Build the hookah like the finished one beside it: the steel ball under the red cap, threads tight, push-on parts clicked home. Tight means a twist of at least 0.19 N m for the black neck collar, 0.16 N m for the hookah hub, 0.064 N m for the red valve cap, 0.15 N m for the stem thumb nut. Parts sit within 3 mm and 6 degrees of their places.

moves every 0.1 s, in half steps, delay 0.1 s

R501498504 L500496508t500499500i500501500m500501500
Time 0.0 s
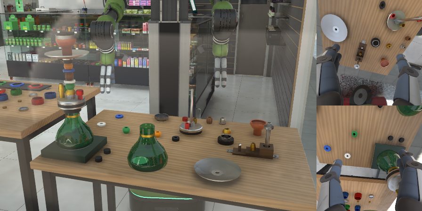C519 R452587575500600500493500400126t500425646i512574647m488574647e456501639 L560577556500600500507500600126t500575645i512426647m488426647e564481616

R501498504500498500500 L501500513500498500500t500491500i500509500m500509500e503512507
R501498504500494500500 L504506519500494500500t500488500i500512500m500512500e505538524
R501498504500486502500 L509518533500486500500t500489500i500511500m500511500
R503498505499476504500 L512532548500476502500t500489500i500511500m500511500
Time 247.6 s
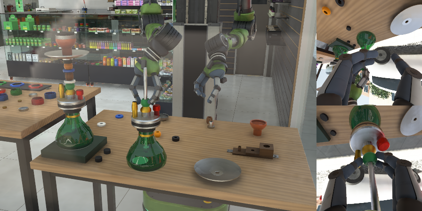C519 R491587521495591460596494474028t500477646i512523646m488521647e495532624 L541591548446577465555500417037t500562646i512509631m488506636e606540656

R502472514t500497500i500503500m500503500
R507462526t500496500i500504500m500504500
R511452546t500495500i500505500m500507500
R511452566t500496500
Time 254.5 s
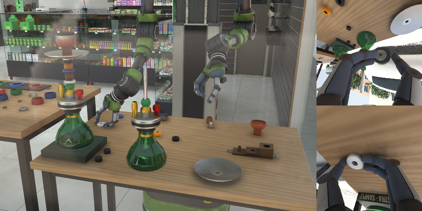C519 R441648614476597497587520454038t500438646i512492633m488493634e489543671 L541591548447577464555500417037t500562646i512509631m488506636e606540656

hold
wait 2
Ri500499499
Ri500498499
R500494502
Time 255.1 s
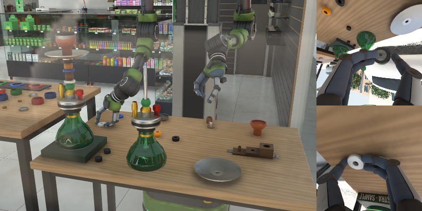C519 R441648614476597497587520454036t500440646i512492633m488493634e489543671 L541591548447577464555500417037t500562646i512509631m488506636e606540656

R500488500i500498499
R506472494
R512454484500498500500i500499500
R523434468500492500500i500501500
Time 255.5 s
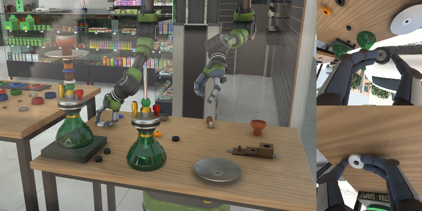C519 R441645613476597497587520454034t500441646i512490632m488493634e489543673 L541591548447577464555500417037t500562646i512509631m488506636e606540656

R533420449500488500500
R545410433500484500500
R550406421500482500500
R556406415500482498500
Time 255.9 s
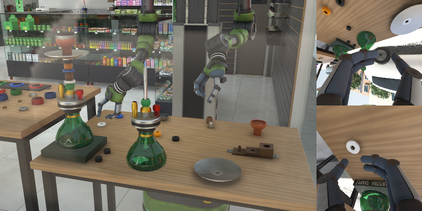C519 R447632604476597496590521460034t500441646i512491632m488493634e489542675 L541591548447577464555500417037t500562646i512509631m488506636e606540656

R556404413500482498500
R558404413500480498500
R558404413500480500500
R558404413500480500500
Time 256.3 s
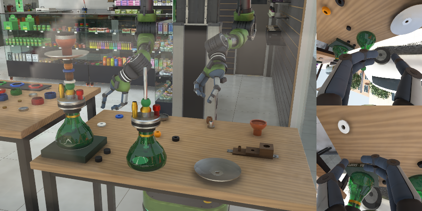C519 R458613587477597493594520472035t500441646i512491632m488493634e487543670 L541591548447577464555500417037t500562646i512509631m488506636e606540656

R556404413500480500500
R556404413500482498500
R558404413500482498500
R558404413500482500500
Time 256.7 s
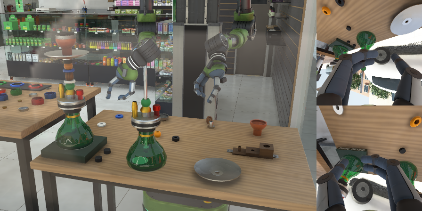C519 R466599574478597491596520481035t500441646i512491632m488493634e488543660 L541591548447577464555500417037t500562646i512509631m488506636e606540656

R558404413500480500500
R558404415500480500500
R556404415498480500500
R556404415498482500500
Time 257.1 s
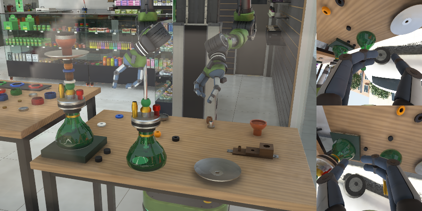C519 R477581557479597488598520494035t500441646i512491632m488493634e491541647 L541591548447577464555500417037t500562646i512509631m488506636e606540656

R556404413500482498500
R556404413500482498500
R556404413500482500500
R558408415500482500500
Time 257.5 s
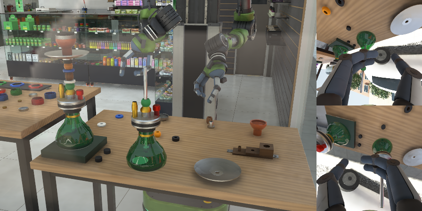C519 R487565541481597486598520504035t500441646i512491632m488493634e496536631 L541591548447577464555500417037t500562646i512509631m488506636e606540656

R556416417500480500500
R552436423500480500500
R545458433498482500500
R533480451498486498500
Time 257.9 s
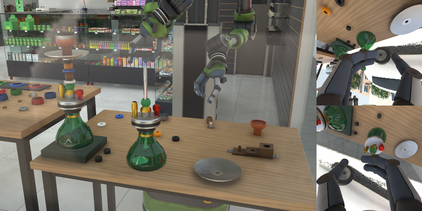C519 R496553527482597484597520515035t500441646i512491632m488493634e501528618 L541591548447577464555500417037t500562646i512509631m488506636e606540656

R521496470498490498500
R510504484
R504504492
hold
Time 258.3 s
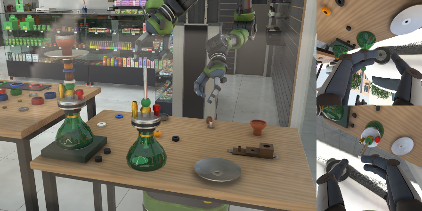C519 R499553523484597483596520520035t500441646i512491632m488493634e502526616 L541591548446577464555500417037t500562646i512509631m488506636e606540656

hold
R500498502500498500500
hold
hold
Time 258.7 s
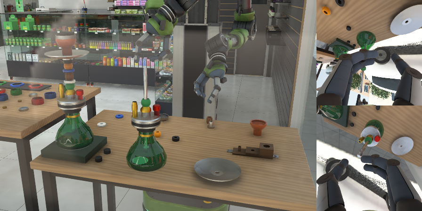C519 R499553522484597483596520520035t500441646i512491632m488493634e502526616 L541591548446577465555500417037t500562646i512509631m488506636e606540656

hold
hold
hold
R496500504
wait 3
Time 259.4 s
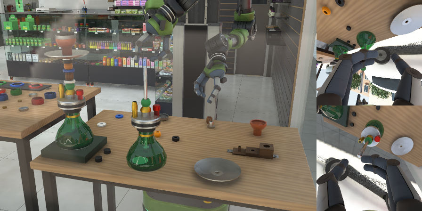C519 R499553523484597483596520520035t500441646i512491632m488493634e502526616 L541591548446577464555500417037t500562646i512509631m488506636e606540656

hold
R500498514500500502500
R501500526
R495510546500502504500
R485524560498506504500
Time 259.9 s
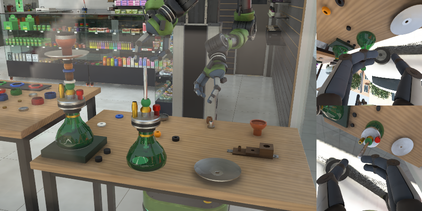C519 R499553525483597483596521520035t500441646i512491632m488493634e502528618 L541591548446577465555500417037t500562646i512509631m488506636e606540656

R470546577500510504500
R458564585500514502500
R446576589500518500500
R442584589500520500500
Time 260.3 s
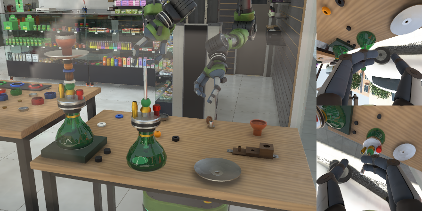C519 R493563539480597484597522513035t500441646i512491632m488493634e498535631 L541591548446577465555500417037t500562646i512509631m488506636e606540656

R438586589500522500500
R440586587500522500500
R440586587500522498500
R440586587500522498500
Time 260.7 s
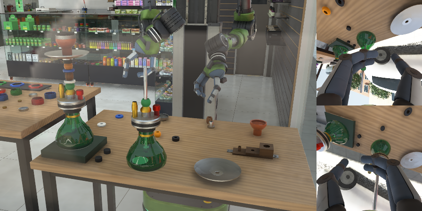C519 R482578554479597486598522501035t500441646i512491632m488493634e493540645 L541591548446577465555500417037t500562646i512509631m488506636e606540656

R438588589500520500500
R440588589500520500500
R440586589500520500500
R440586587500522500500
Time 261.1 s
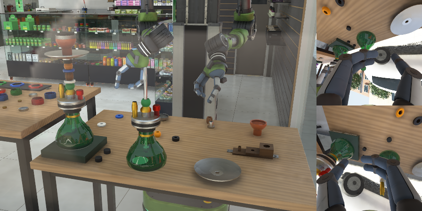C519 R472593569478597489597521489035t500441646i512491632m488493634e489542658 L541591548446577465555500417037t500562646i512509631m488506636e606540656

R440586587500522500500
R440586587498522500500
R440586587498520500500
R440586589498522500500
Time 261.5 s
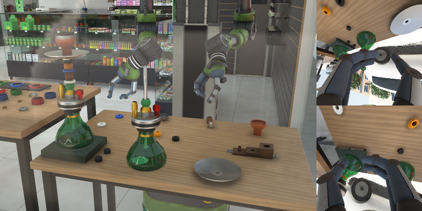C519 R463606581477597491595521478035t500441646i512491632m488493634e487543669 L541591548447577465555500417037t500562646i512509631m488506636e606540656

R440586589500522500500
R440586589500522500500
R440586587500520500500
R442586585498520500500
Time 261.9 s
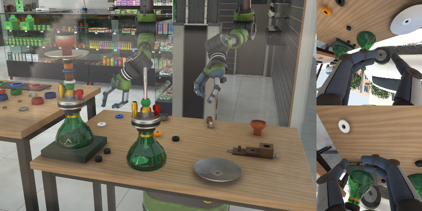C519 R452621596476597494592520466035t500441646i512491632m488493634e488542676 L541591548447577464555500417037t500562646i512509631m488506636e606540656

R448580581500518500500
R453570571500516500500
R465550553500512500500
R477532534500508500500
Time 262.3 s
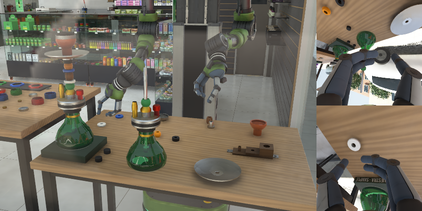C519 R443635609476597496588520456035t500441646i512491632m488493634e490542677 L541591548447577464555500417037t500562646i512509631m488506636e606540656

R488516518
R494508510500502502500
hold
hold
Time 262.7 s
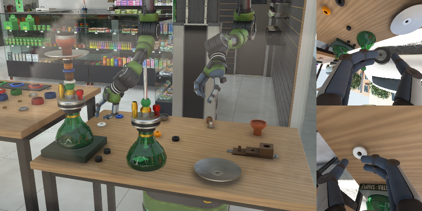C519 R441638613476597497587520454035t500441646i512491632m488493634e490542677 L541591548447577464555500417037t500562646i512509631m488506636e606540656

R500500502500502500500
hold
hold
hold
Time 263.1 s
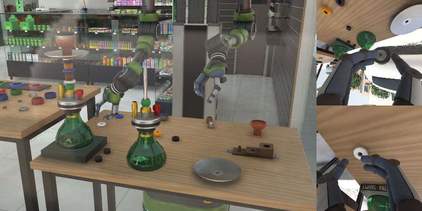C519 R441638613476597497586520453035t500441646i512491632m488493634e490542677 L541591548447577464555500417037t500562646i512509631m488506636e606540656

hold
hold
R502498500
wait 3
R500500500t500494499
Rt500493499
hold
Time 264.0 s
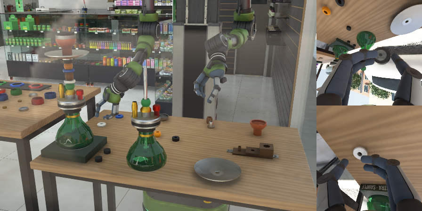C519 R441638613476597497586520453037t500438646i512491632m488493634e490542677 L541591548447577464555500417037t500562646i512509631m488506636e606540656

Ri500500501
Rt500498500
hold
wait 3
R502508502
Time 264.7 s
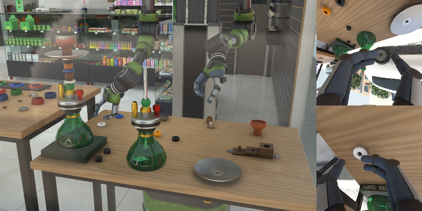C519 R441638613476597497586520453043t500433645i512492633m488493634e490542677 L541591548447577464555500417037t500562646i512509631m488506636e606540656

R502518502
R502532502
R500542502
R502542504
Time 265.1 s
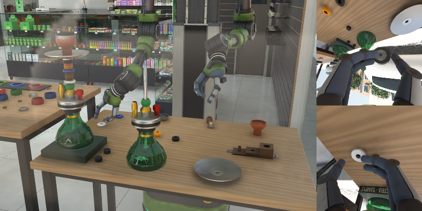C519 R441644613476597497586520453043t500433645i512492633m488493634e490543674 L541591548447577464555500417037t500562646i512509631m488506636e606540656

R500534502
R500522502
R500514502
hold
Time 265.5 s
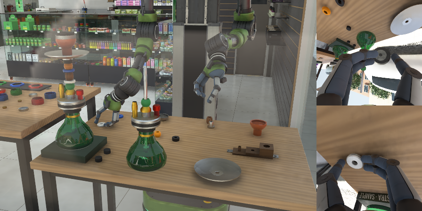C519 R441648613476597497586520453042t500433645i512491633m488493634e489543671 L541591548447577464555500417037t500562646i512509631m488506636e606540656

hold
Ri500501500
Ri500502501
Ri500503501
hold
Rt500505501i500503502
hold
Rt500505501
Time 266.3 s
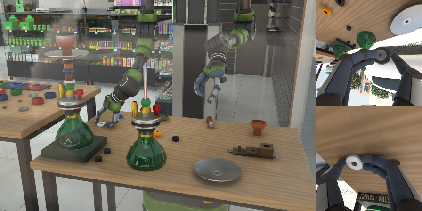C519 R441648613476597497586520453040t500435646i512492632m488493634e488543670 L541591548447577464555500417037t500562646i512509631m488506636e606540656

Rt500506501i500502502
R502500502498500498500t500507501i500501501
hold
Rt500505501i500500501
R500502500
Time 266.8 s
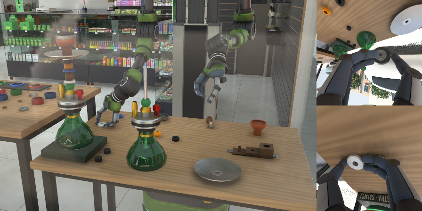C519 R441648613476597497586520453036t500439646i512492633m488493634e489543671 L541591548447577464555500417037t500562646i512509631m488506636e606540656

Ri500499500
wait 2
R500502500500498500500i500499499
hold
R500498500i500500499
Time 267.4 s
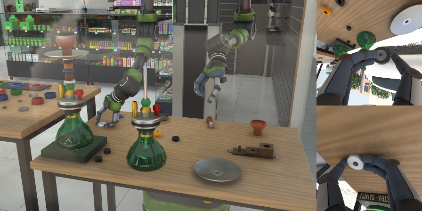C519 R441648613475597497586520454035t500440646i512491633m488493634e489543671 L541591548447577464555500417037t500562646i512509631m488506636e606540656

R500494500498500498500
R500482500
R500474502
R502470502m500499500
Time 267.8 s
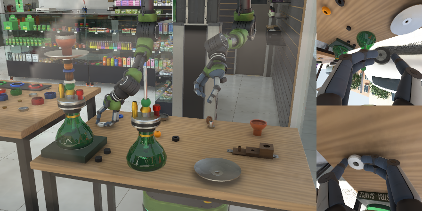C519 R441646613476597496586519454034t500442647i512492632m488494634e489543673 L541591548447577464555500417037t500562646i512509631m488506636e606540656

R502476504i500500501
R502484502m500498500
R500490502
Rt500503501m500497499
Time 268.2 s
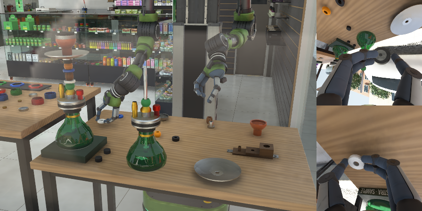C519 R441642613476597496587519454034t500442647i512492633m488494635e490542675 L541591548447577464555500417037t500562646i512509631m488506636e606540656

Rm500497498
hold
hold
hold
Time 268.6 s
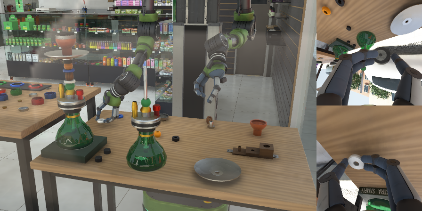C519 R441642613476597496587519454033t500442647i512492633m488493635e490542675 L541591548447577464555500417037t500562646i512509631m488506636e606540656

R506490494500498500500
R512480484500496500500
R521460468500492500500
R531442451500490500500
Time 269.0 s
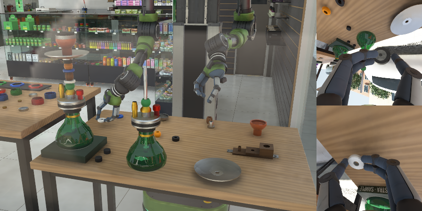C519 R443639611476597496587519455033t500442648i512492633m488493635e490542676 L541591548447577464555500417037t500562646i512509631m488506636e606540656

R543422435500486500500
R550410425500484500500
R554402419500482500500
R554400417500480500500
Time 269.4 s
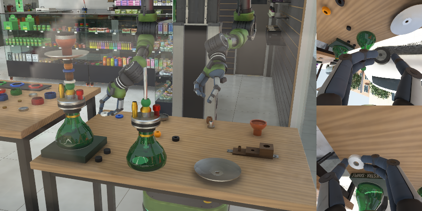C519 R450625598476597494591520463033t500442648i512492633m488493635e488543675 L541591548447577464555500417037t500562646i512509631m488506636e606540656

R554400417500480500500
R554400417500480500500
R554400417500480500500
R554400419500482498500
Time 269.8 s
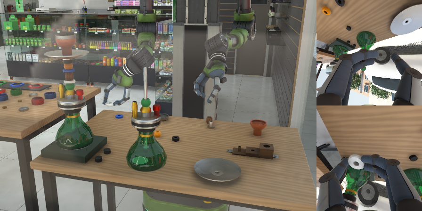C519 R460608584477597491594520474033t500442648i512492633m488493635e487543669 L541591548447577464555500417037t500562646i512509631m488506636e606540656

R554400419500482498500
R554400417500482500500
R552400417500480500500
R554400417500480500500
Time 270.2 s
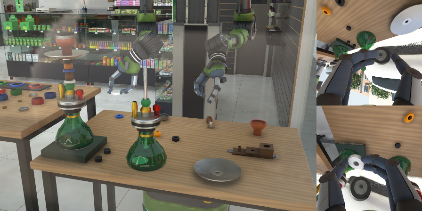C519 R470589568478597489597520486033t500442648i512492633m488493635e488542659 L541591548447577464555500417037t500562646i512509631m488506636e606540656

R554400419500480500500
R554398419500482500500
R554398419500482500500
R552398417500480500500
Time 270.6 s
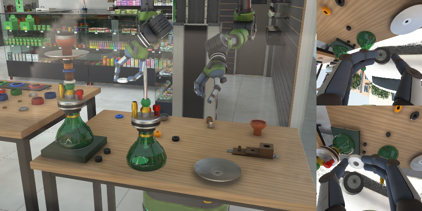C519 R478574555479597487598520496033t500442648i512492633m488493635e491540645 L541591548447577464555500417037t500562646i512509631m488506636e606540656

R552400417500480500500
R554404417500480500500
R558416415500480500500
R560432411498480498500
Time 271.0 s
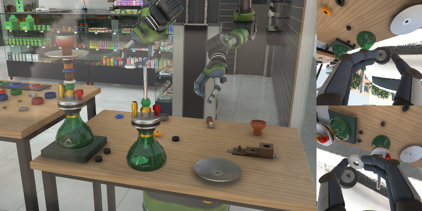C519 R487558540481597485598520507033t500442648i512492633m488493635e496535630 L541591548447577464555500417037t500562646i512509631m488506636e606540656

R558456413498480498500
R554476421500482498500
R543490439500486500500
R529496459
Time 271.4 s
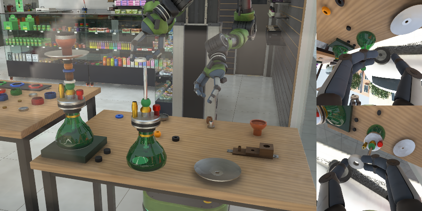C519 R497553525483597483596520518033t500442648i512492633m488493635e501528618 L541591548447577465555500417037t500562646i512509631m488506636e606540656

R516498478498494500500
R506500490
R502500498
hold
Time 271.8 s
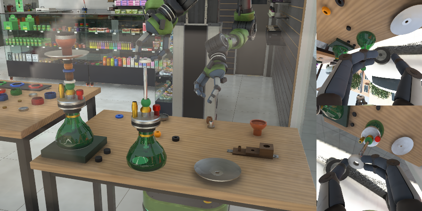C519 R499553523484597482596520520033t500442648i512492633m488493635e502526616 L541591548446577464555500417037t500562646i512509631m488506636e606540656

R500498502
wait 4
R498498504
hold
hold
R496502506500500498500
R496508508
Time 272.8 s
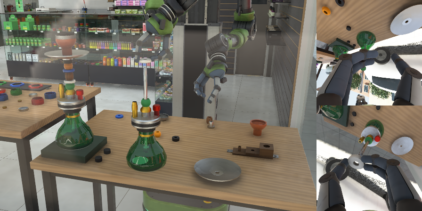C519 R499553523484597482596519520033t500442648i512492633m488493635e502527616 L541591548446577465555500417037t500562646i512509631m488506636e606540656

R496516508498500496500
R498526508
R498538506496500496500
R500550506492500496500
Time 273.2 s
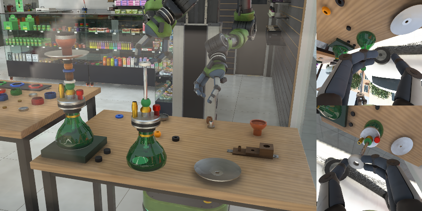C519 R498557524486597481596518520033t500442648i512492633m488493635e501528618 L541591548446577465555500417037t500562646i512509631m488506636e606540656

R498568504486500496500
R498580504482500496500
R498592504482500496500
R500592504484500496500m500500499
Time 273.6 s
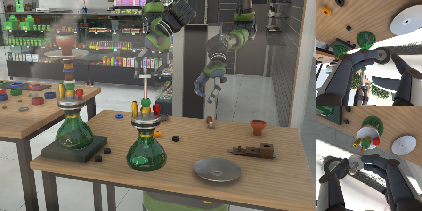C519 R498572524488595472597518518033t500443648i512492633m488493635e499532624 L541591548446577465555500417037t500562646i512509631m488506636e606540656

R500584504
R500572504494500498500
R498548502m500499498
R498530502m500498498
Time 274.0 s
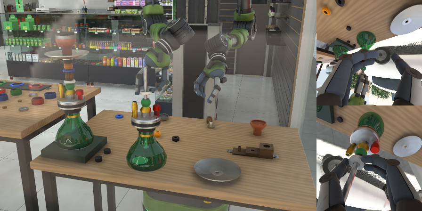C519 R498583524489594469597518518033t500443648i512492633m488494635e499533628 L541591548447577465555500417037t500562646i512509631m488506636e606540656

Rm500496498
R500504504
hold
hold
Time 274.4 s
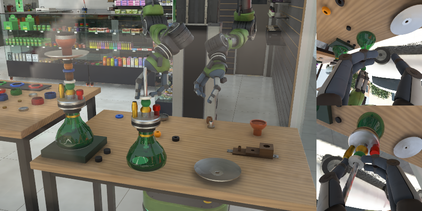C519 R498585524489594468597517518033t500443648i512492633m488494635e499534628 L541591548446577464555500417037t500562646i512509631m488506636e606540656

hold
Rt500498500m500499499
hold
Rt500499501
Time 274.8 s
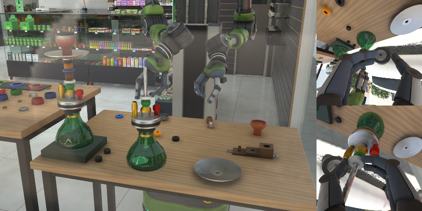C519 R498585524489594469597517518034t500441648i512492633m488493635e499534628 L541591548446577465555500417037t500562646i512509631m488506636e606540656

Rt500499501
Rt500499500
hold
hold
